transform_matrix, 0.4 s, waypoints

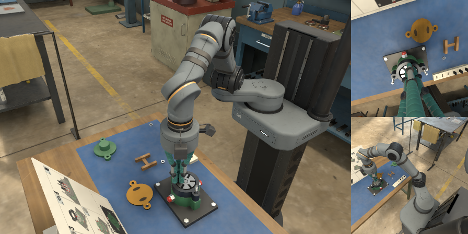R 541 115 958, -1 0 -100, 47 -88 0, 7. Base. Camera 863 566 1580, -46 -67 -59, -83 55 2
matrix: 0.881 0.473 -0.005 0.541 0.473 -0.881 0.000 0.115 -0.005 -0.002 -1.000 0.958; gripper: 0.007
base: 0.000 0.000 0.000

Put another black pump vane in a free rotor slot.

matrix: 0.881 0.474 -0.004 0.542 0.474 -0.881 0.001 0.115 -0.003 -0.003 -1.000 0.950; gripper: 0.000
